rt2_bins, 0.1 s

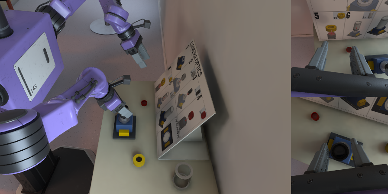R 417 8 112, 41 31 -86, 60 -80 0, 49. L 462 214 195, 53 -4 -85, -9 -100 -1, 50. Camera 555 -558 749, -8 71 -70, 99 13 3

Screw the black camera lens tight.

0 128 128 127 122 137 128 123 128 128 128 128 128 128 120
